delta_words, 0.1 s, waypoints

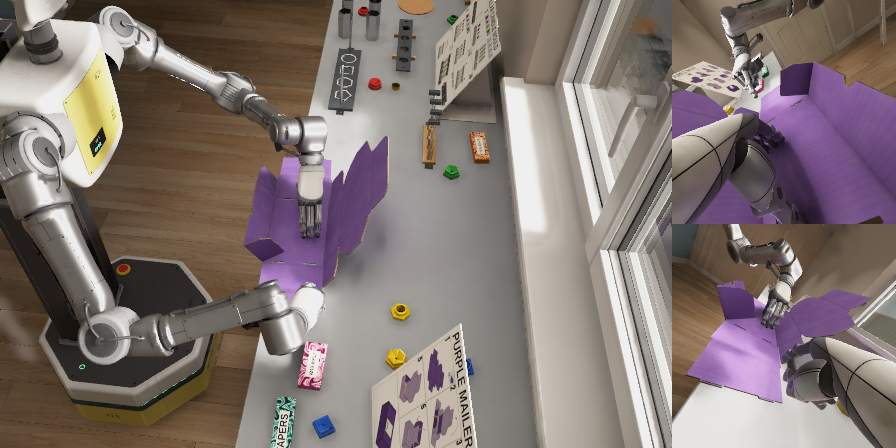R -42 1248 838, 10 96 25, 36 -27 89, 0, tips 27 86 102, 31 118 131, 5 43 71, -11 41 64. L -54 1259 1160, 1 100 -2, -4 2 100, 104, tips 9 10 133, 25 -113 135, 7 -112 135, -11 -113 131. Base. Camera 2056, 1 74 67, 100 -2 0

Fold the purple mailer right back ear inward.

R right 42 down 8 near 1 tipaway 1 ccw 3 tipright 1t500500501m500500499r500500500 L left 1 down 7 away 1 tipaway 2 tipleft 1 close 1t500500500i500500500m500502502 B500500500
